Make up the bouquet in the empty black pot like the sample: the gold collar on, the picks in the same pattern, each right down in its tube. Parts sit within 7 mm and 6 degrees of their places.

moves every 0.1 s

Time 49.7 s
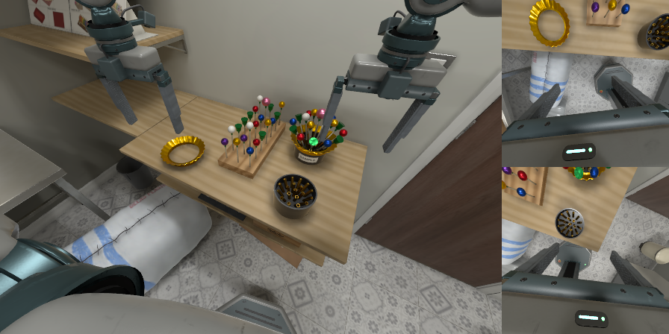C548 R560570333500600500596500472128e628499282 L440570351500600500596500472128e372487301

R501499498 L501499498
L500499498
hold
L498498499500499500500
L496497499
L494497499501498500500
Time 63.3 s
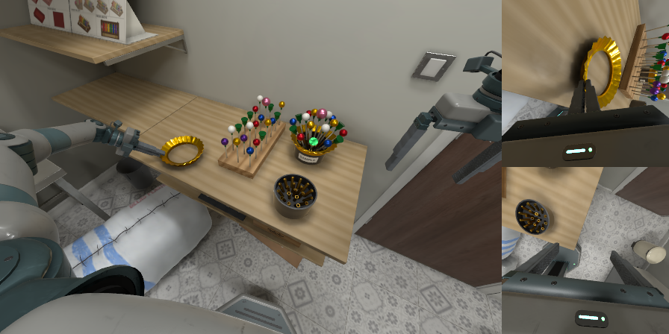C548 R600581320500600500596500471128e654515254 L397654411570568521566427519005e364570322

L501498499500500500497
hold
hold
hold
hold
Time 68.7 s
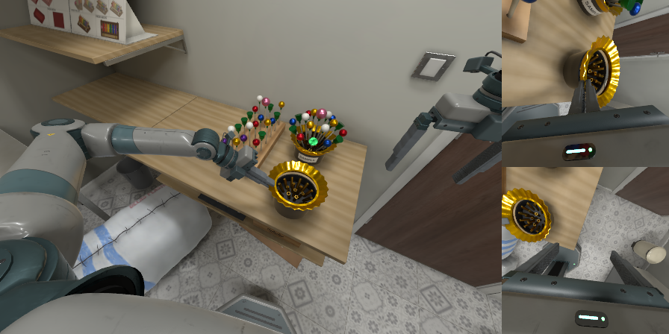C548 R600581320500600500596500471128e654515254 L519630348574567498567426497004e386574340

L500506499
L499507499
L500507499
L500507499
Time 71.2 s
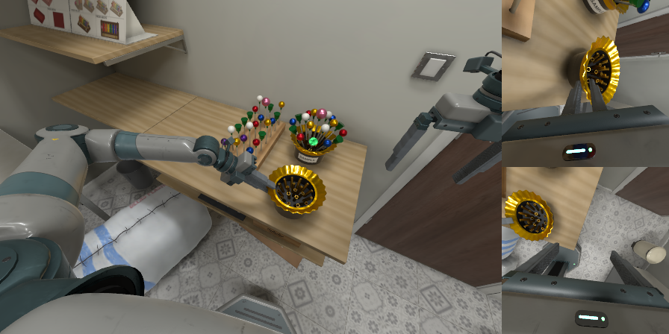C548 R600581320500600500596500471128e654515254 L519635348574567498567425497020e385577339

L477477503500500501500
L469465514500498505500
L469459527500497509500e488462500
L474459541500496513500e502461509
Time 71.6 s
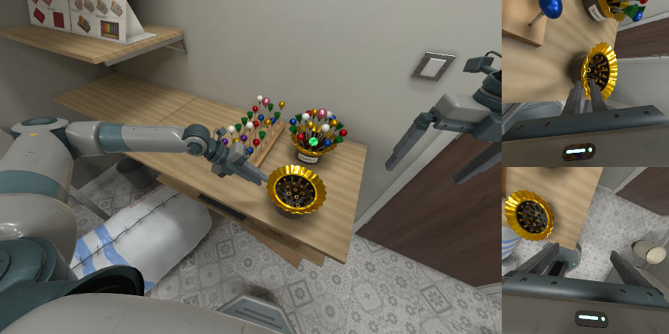C548 R600581320500600500596500471128e654515254 L511626352572570499570428498020e380569337

L477462551500495516507e510461514
L480466555500494518500e521463519
L480469558500493520505
L479473558500492521500
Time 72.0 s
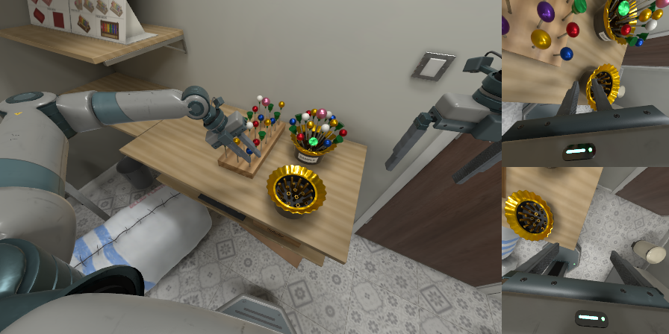C548 R600581320500600500596500471128e654515254 L504615370557582503582443503032e384556342

L479476559501492522506
L479480560501492522500
L480484562501492523505
L479489564501492522500e550475522
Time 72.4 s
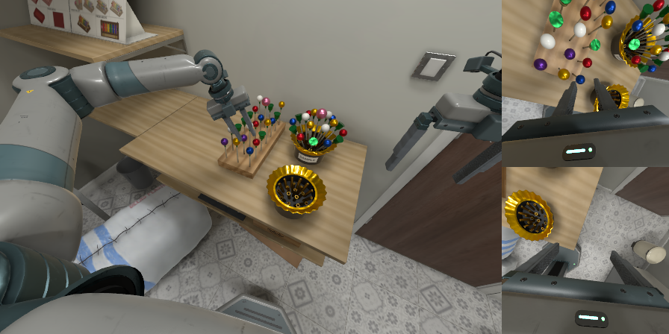C548 R599581320500600500596500471128e654515254 L497608390534594507593465511043e397547349

L479494565501492522500e556478522
L479499566501493521500e557484519
L480505566501493520500e562491518
L482515561502494517500
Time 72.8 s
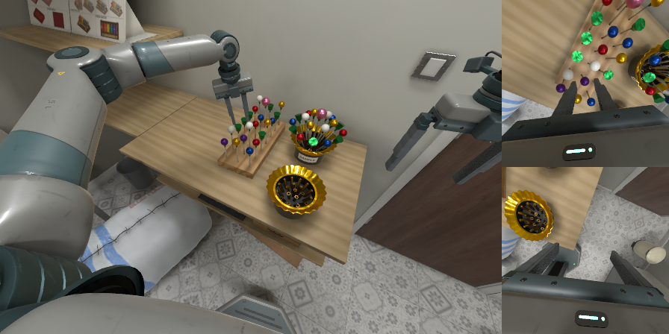C548 R599581320500600500596500471128e653515254 L490607412511599508597488519043e414540355

L485523553502495514500
L488523536502497510500
L493516519
hold
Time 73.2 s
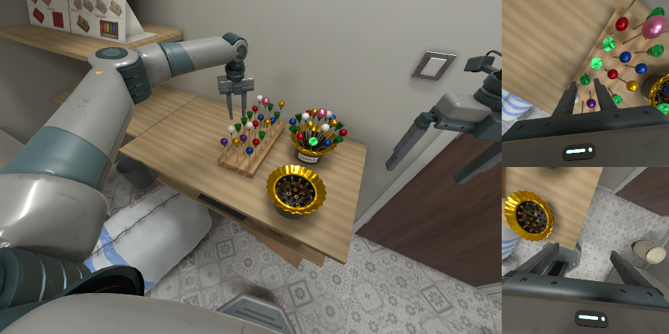C548 R599581319500600500596500471128e653515253 L486613426497600509597500523043e428542358

hold
hold
hold
hold
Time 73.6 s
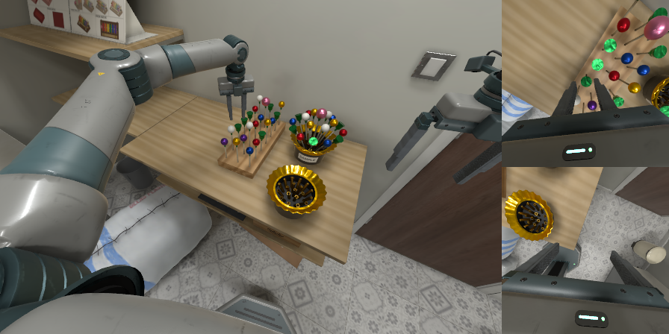C548 R599581320500600500596500471128e654515254 L486614427497599510597501523043e428543359

hold
L500500500
hold
hold
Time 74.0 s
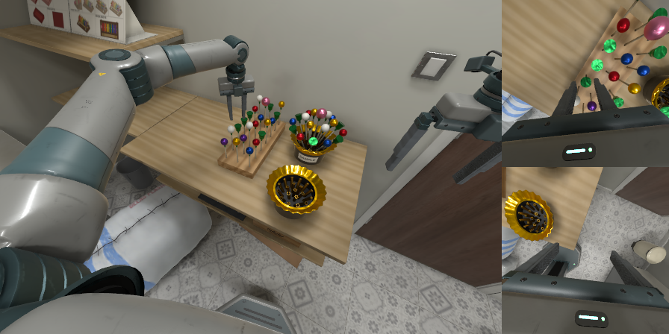C548 R599581320500600500596500471128e653515254 L486614427497599510597501523043e429543359

hold
L499511499
L499523499
L498531498
L499530499
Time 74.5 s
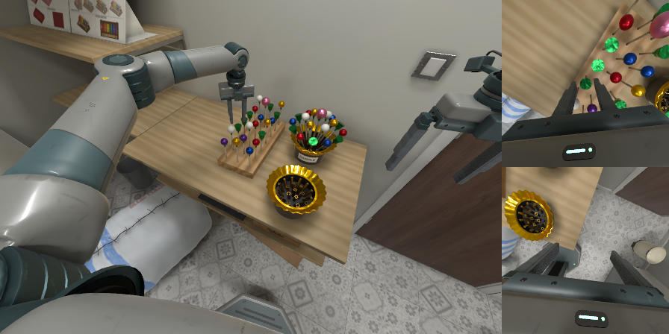C548 R599581320500600500596500471128e653515254 L486620427497599510597501523043e429546359

L499525499
L499518499e504510501
L499511498e504506501
Le504502501
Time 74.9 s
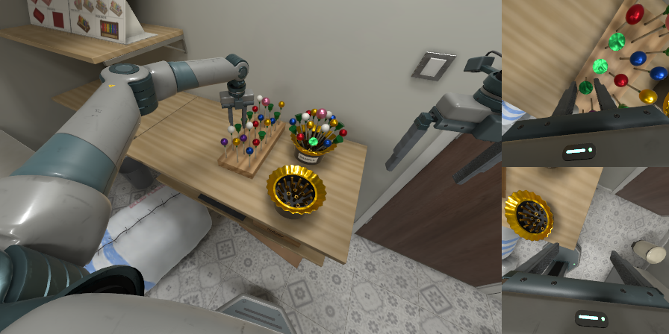C548 R599581320500600500596500471128e653515254 L486627427497599510597501523043e429550359

hold
L499499499500500500497
L499499499500500500496
hold
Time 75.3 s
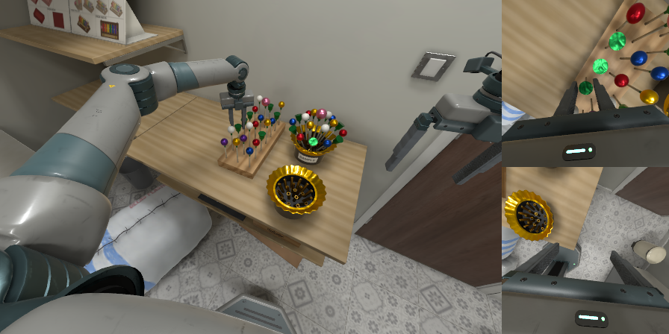C548 R599581320500600500596500471128e653515254 L486628427497599510597501523039e429550359

L499499499500500500497
hold
L499499499500500500497
hold
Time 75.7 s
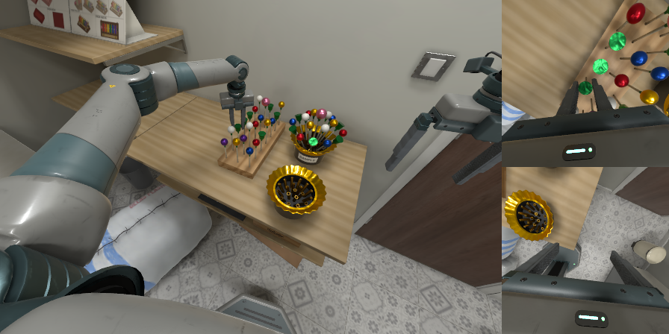C548 R599581320500600500596500471128e653515254 L486628427497599510597501523033e429550359

L499499498500500500497
hold
hold
hold
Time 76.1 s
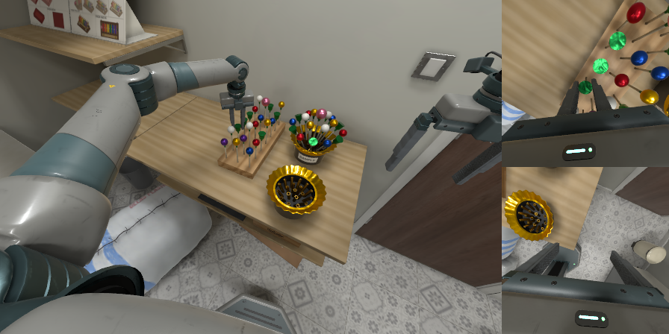C548 R599581320500600500596500471128e653515254 L486628427497599510597501523031e429550359

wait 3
L499498499
hold
hold
L499483498
L499467498
L499449497500500499500
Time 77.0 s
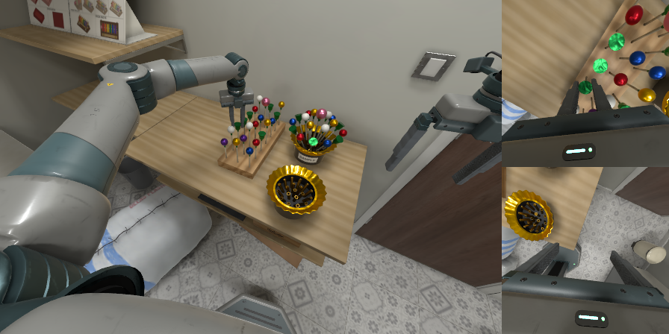C548 R599581319500600500596500471128e653515254 L486624427497599510597501523031e428548359

L498441497500500498500e500471499
L496435496500500497500e496468497
L495433494500500495500e492469496
L497436485500500493500e482473493
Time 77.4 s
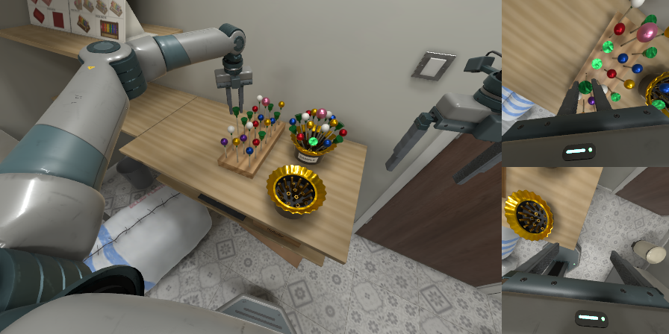C548 R599581319500600500596500471128e653515254 L485603426500599510597498523031e425538358

L501442472499500492500e476476491
L507456456499500491500e469483490
L512469444499500490500e463490488
L515485436499500489500e459500487
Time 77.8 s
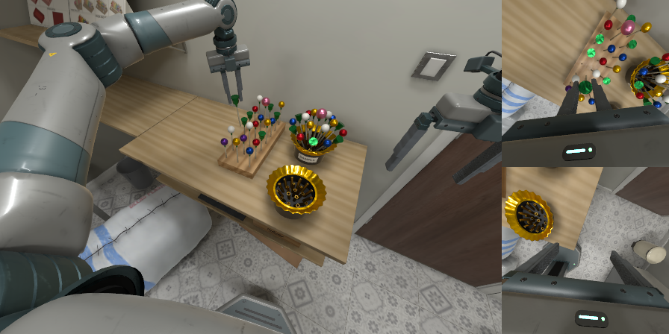C548 R599581320500600500596500471128e654515254 L487587415509599510597488523031e414531354

L516495433499500489500e461504487
L516505432499501488500
L517510432498501488500
L517516433498501488500
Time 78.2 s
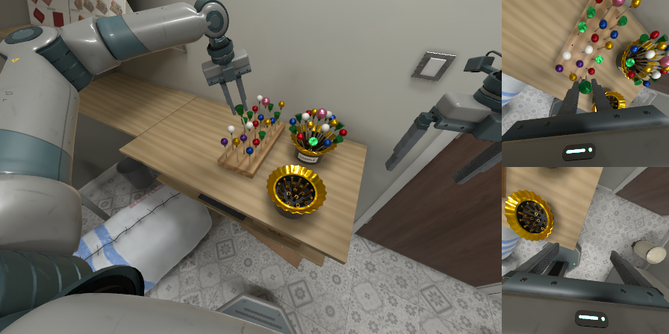C548 R599581320500600500596500471128e654515254 L492587393522597510594476523031e401532349

L518518434498500488500
L519522435498500489500
L519524435498500489500e483517493
L520526437499501490500
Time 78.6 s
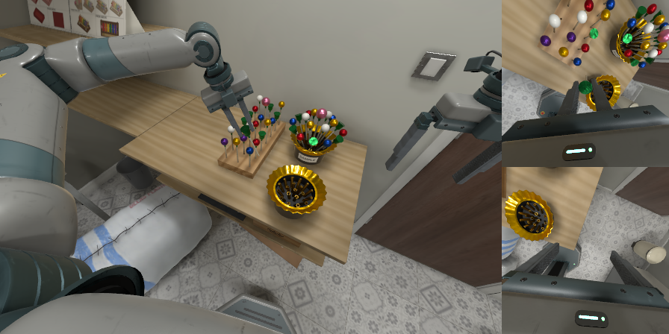C548 R599581320500600500596500471128e654515254 L498594372534594509591465523031e393538346

L521528439499501491500
L521529445499501492500
L520529452498500493500
L518527466499500495500
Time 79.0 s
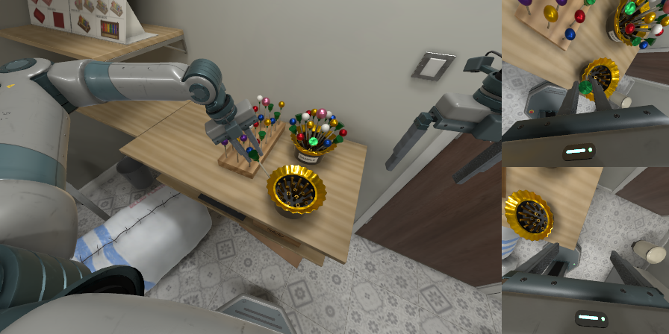C548 R600581320500600500596500471128e654515254 L505603354543590509587456523031e391544346

L515524478
L510516489
hold
hold
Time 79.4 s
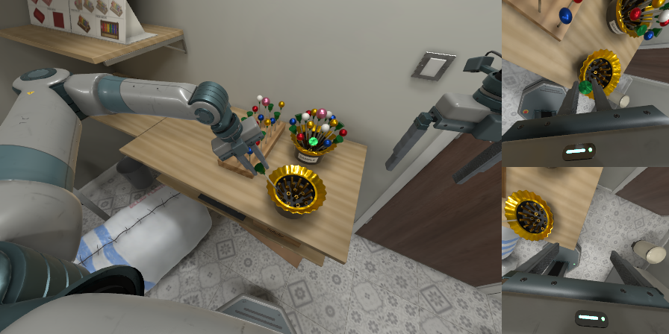C548 R599581320500600500596500471128e653515254 L509610348545589508586455523031e394549348

hold
hold
L500500498
L501500497
L502502497
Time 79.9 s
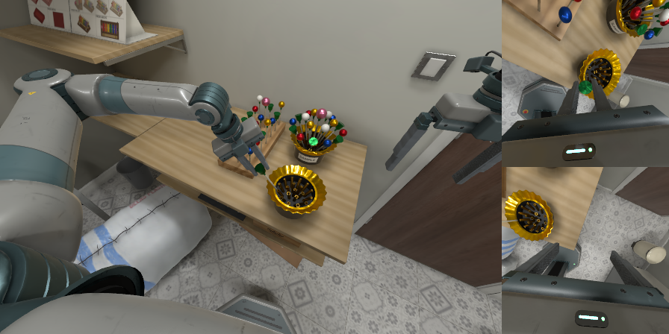C548 R599581320500600500596500471128e654515254 L509610348545589508586455523031e394549348

L502503498
L504507499
L506510499
L509516499e510507506
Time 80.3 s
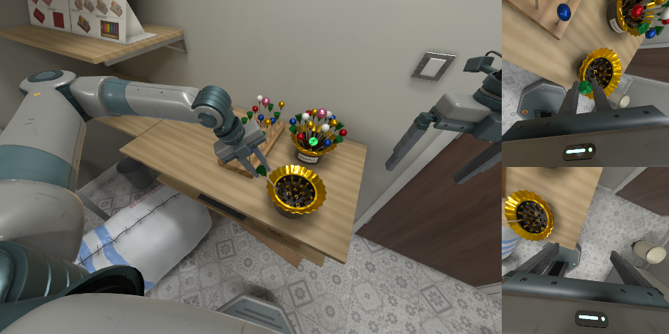C548 R599581320500600500596500471128e654515254 L511612348545589508586455523031e396550349

L511520499
L511522499
L510519499
L506512499
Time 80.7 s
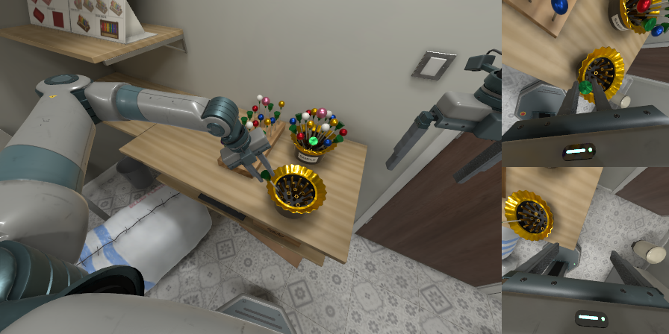C548 R599581320500600500596500471128e653515254 L514619348545589508586455523031e400553351

L503506499
hold
hold
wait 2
L500499499500500500511
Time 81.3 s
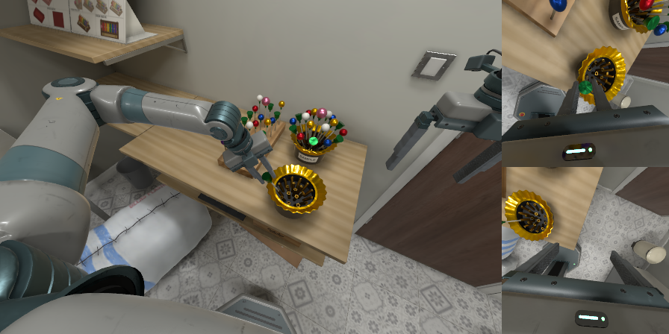C548 R599581320500600500596500471128e654515254 L515620348545589508586455523031e401554351

hold
hold
hold
L495491499
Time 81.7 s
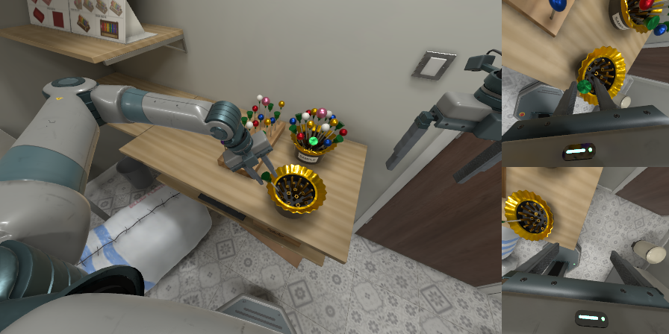C548 R599581320500600500596500471128e653515254 L515620348545589508586455523042e401554351

L486475499500500501500
L478466510500500505500
L474469530501500511500
L475480548501500517500
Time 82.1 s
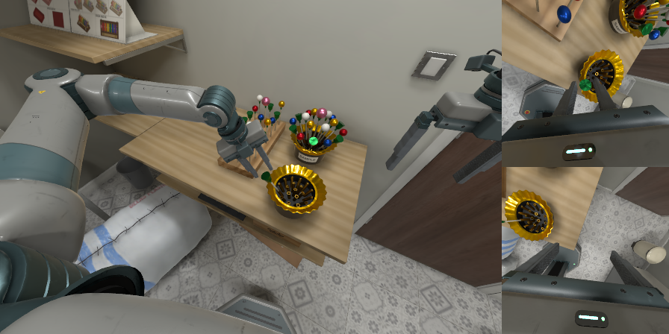C548 R599581320500600500596500471128e654515254 L510612351541591508588459523042e398548350

L479491558501500522500e528471511
L481498560501500524500
L483502561501500525500
L484506559501499523500
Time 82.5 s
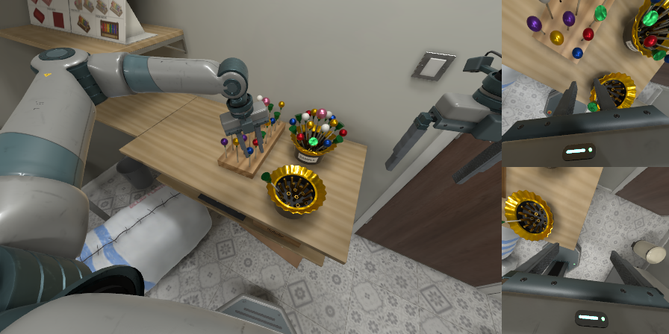C548 R599581320500600500596500471128e653515254 L503611371517598509596482523042e408540353

L485509556501499520500
L488509544502499514500
L492507526502500508500
hold
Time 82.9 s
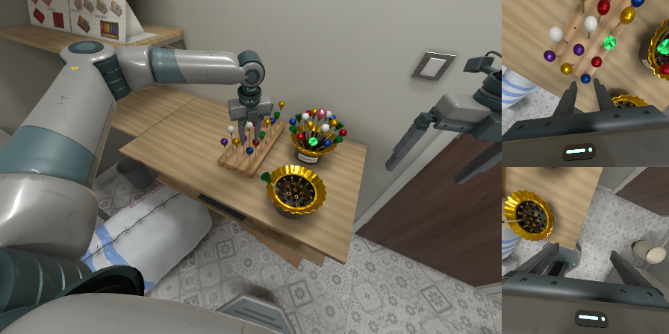C548 R599581320500600500596500471128e653515254 L499613386498600509597500523042e419539356

hold
hold
hold
hold
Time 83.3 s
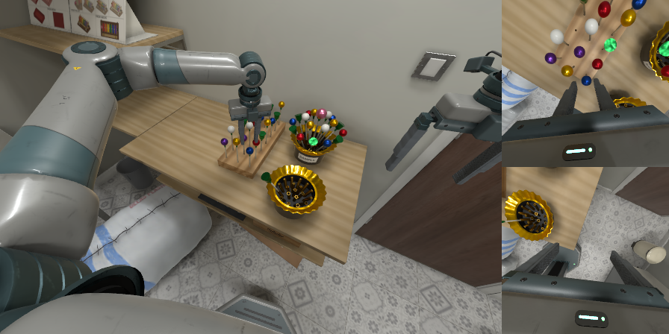C548 R599581320500600500596500471128e654515254 L499614387497599510597500523042e419539357

hold
L500500500
hold
hold
hold
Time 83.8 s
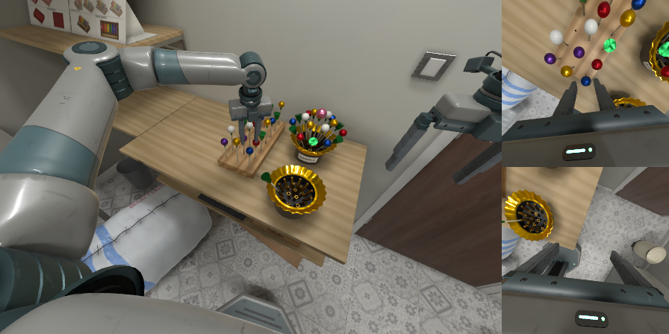C548 R599581320500600500596500471128e653515254 L499614387497599510597500523042e419539357

L499512500
L499525499
L499534499e506517503
L499533499
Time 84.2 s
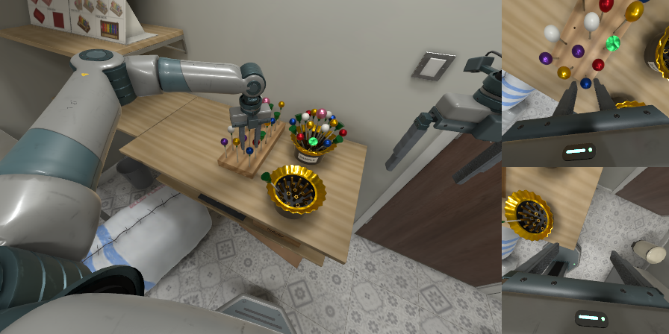C548 R599581320500600500596500471128e653515254 L499622387497599510597500523042e420542357

L499526499
L498520499
L499511499
hold
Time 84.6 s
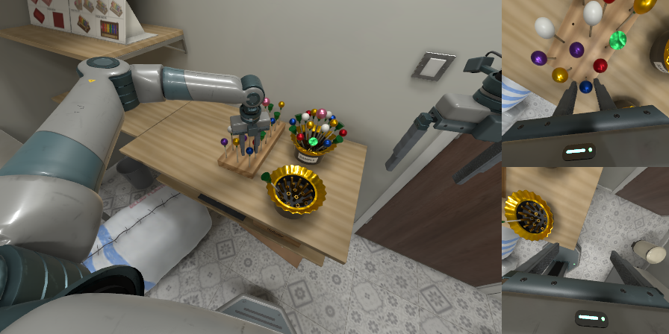C548 R599581320500600500596500471128e653515254 L499629387497599510597500523042e420546357

hold
L499499499500500500497
L499499499500500500496
hold
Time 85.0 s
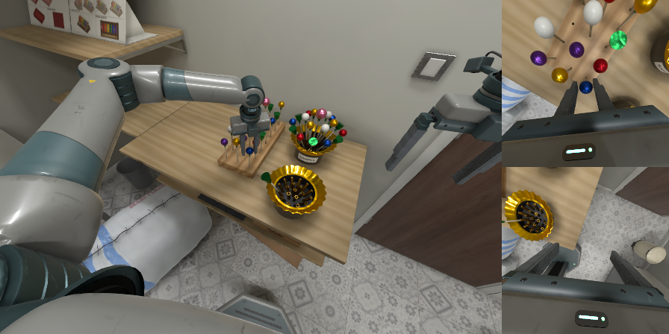C548 R599581320500600500596500471128e653515254 L499629387497599510597500523038e420546357

L499499499500500500497
hold
L499499499500500500497
hold
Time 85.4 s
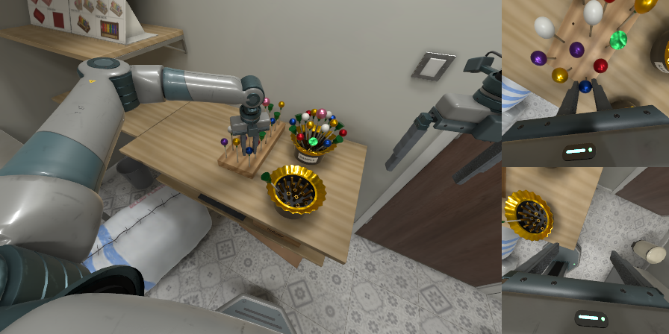C548 R599581320500600500596500471128e653515254 L499629387497599510597500523032e420546357

L500499499500500500497
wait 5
L499499499
hold
hold
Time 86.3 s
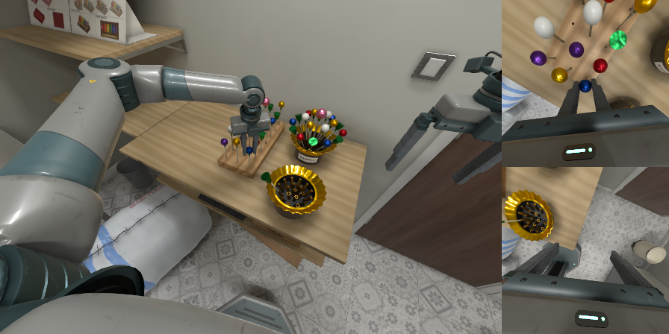C548 R599581320500600500596500471128e653515254 L499629387497599510597500523029e420546358

L499484498
L499468497
L500451496501501500500
L502444491502502501500e501468497
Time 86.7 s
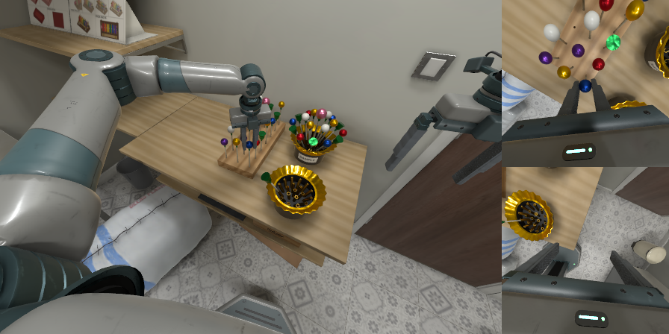C548 R599581320500600500596500471128e653515254 L499619387497599511597500523029e420542357

L510445480503506502500
L519452466505509503500
L526464455507512504500
L529473448508514504500
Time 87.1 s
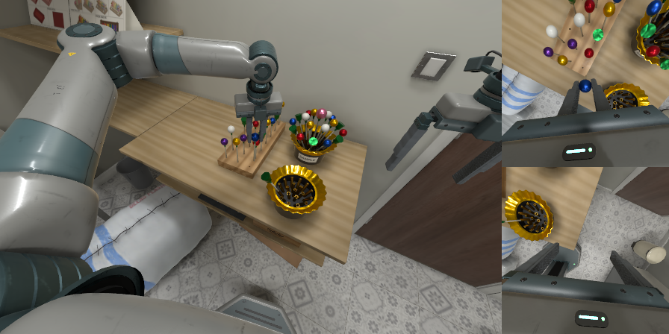C548 R599581320500600500596500471128e653515254 L506603376495598518599502512029e423531356

L530480445509516504500
L531484443509517504500
L530488442510518505500e547477499
L530492442510518505500
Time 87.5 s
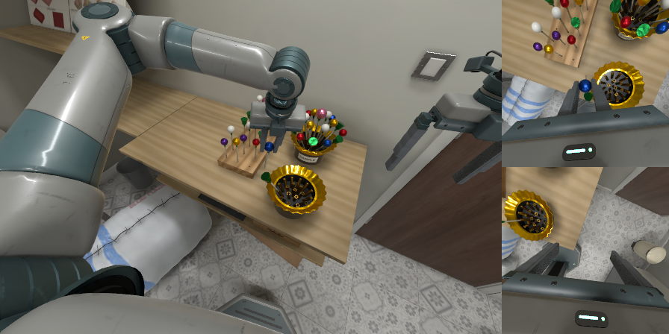C548 R599581320500600500596500471128e653515254 L516598357495595530600507493029e435524357

L530495442510518505500
L530497441510518505500
L530500441510518505500
L530503441510518505500
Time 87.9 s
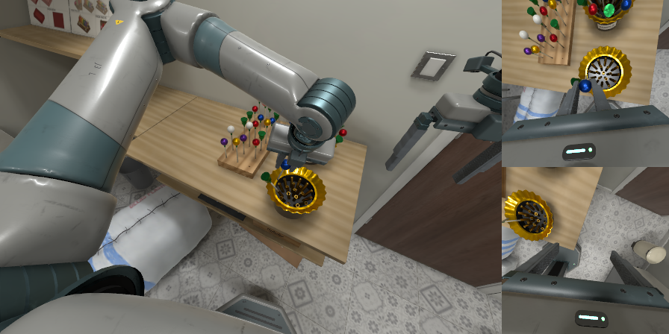C548 R599581320500600500596500471128e653515254 L526598338497591542595515474029e456518354

L530507441510518505500
L531510444509517504500
L529518451508514504500
L526525460506512503500
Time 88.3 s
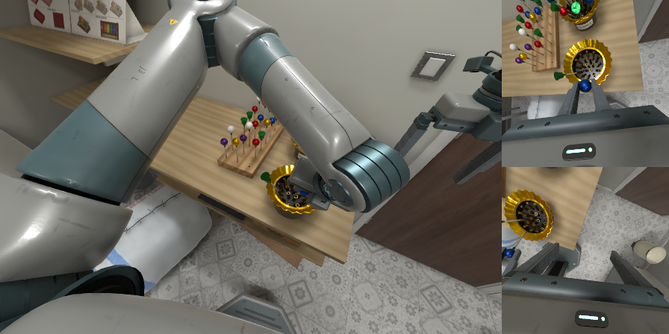C548 R599581320500600500596500471128e653515255 L536602320501585552588524459029e481516348

L518529477504508502500
L509527492503505501500
L502518501
L499509502
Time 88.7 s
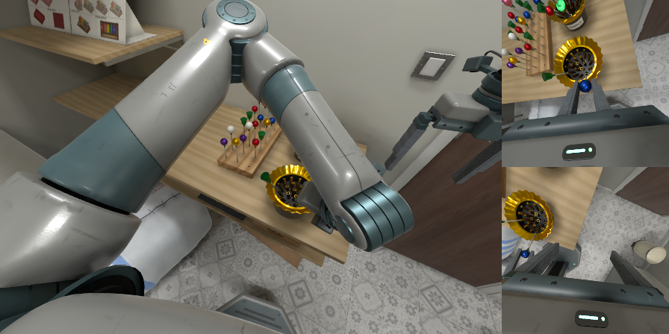C548 R599581320500600500596500471128e653515255 L540610317503583555585527455029e493522344

L499502500500501500500
L499500499
hold
hold
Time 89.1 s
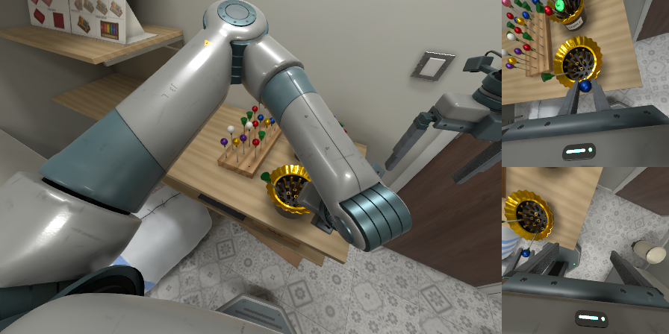C548 R599581320500600500596500471128e653515255 L540611317503584555585527454029e493522344

L498499499497499502500
L498499497495498503500e496499502
L498499497495498503500
hold
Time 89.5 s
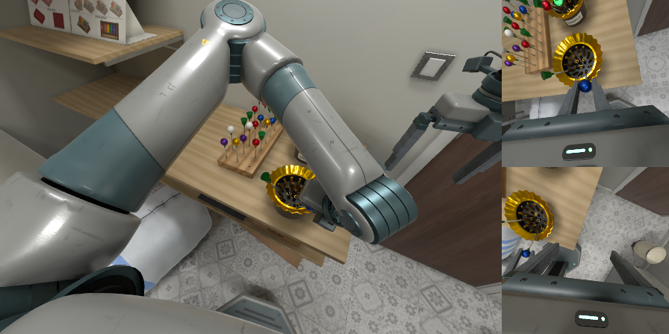C548 R599581320500600500596500471128e653515254 L540611317500586551585527455029e492522344

hold
hold
L498501500
L498503501
L498507503
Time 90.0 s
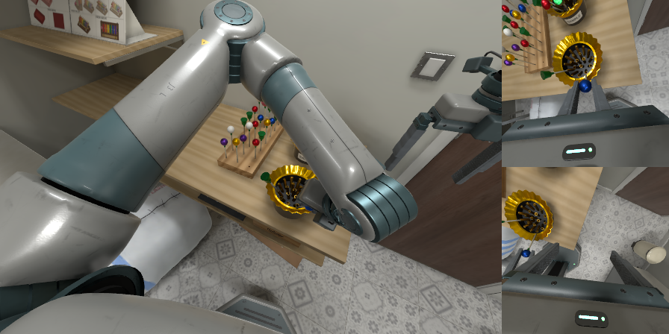C548 R599581320500600500596500471128e653515255 L540611317499586551585527455029e492523345

L498511506
L498516509
L498520511
L498522512
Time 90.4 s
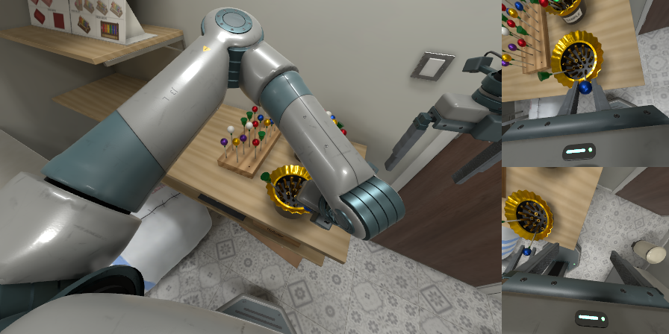C547 R599581320500600500596500471128e653515255 L540616319499586551585527455030e491526346

L498521512
L499514509
hold
hold
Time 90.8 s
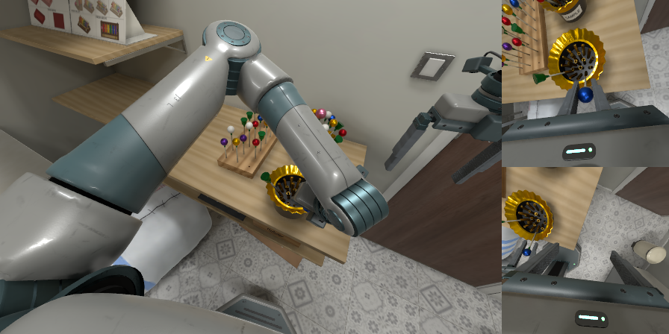C548 R599581320500600500596500471128e653515255 L540621322499586551585527455029e490530348

hold
hold
L498494496
L499489494
L499489493
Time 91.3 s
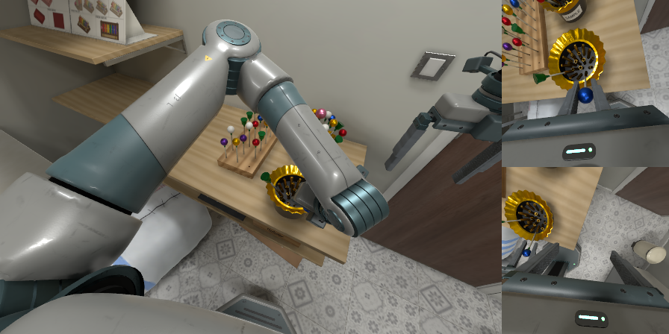C548 R599581320500600500596500471128e653515254 L540620322499586551585527455029e490529347

L499493495
hold
hold
hold
hold
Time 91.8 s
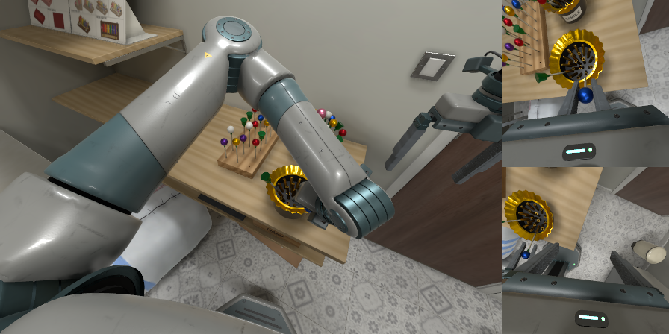C548 R599581320500600500596500471128e653515254 L540619321499586551585527455029e491528347

L499499500498499501500
L499500500496499501500
L499501501495499501500
L498504502
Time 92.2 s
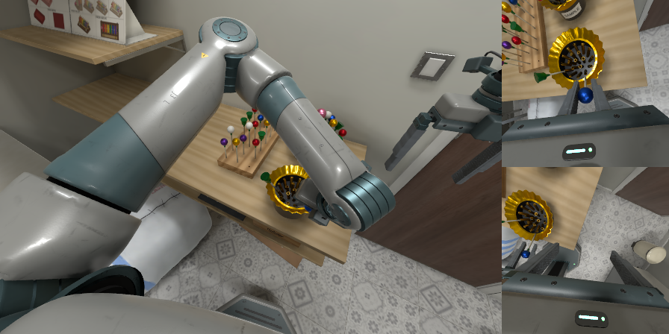C548 R599581320500600500596500471128e653515255 L540619321498588547585526454029e489529348

L498506504
L499510505
L499516508
L499520511
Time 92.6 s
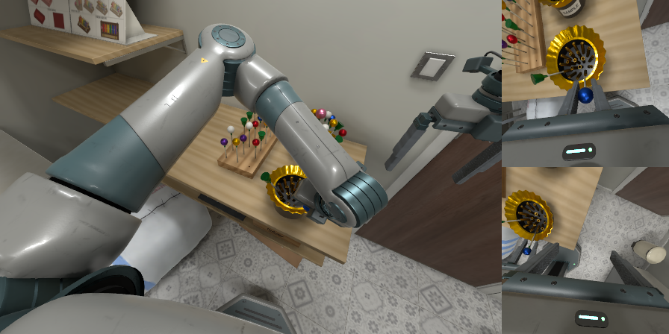C548 R599581320500600500596500471128e653515255 L540623323498589546585526454029e488531349

L499521512e496513504
L498519510
L499512506
hold
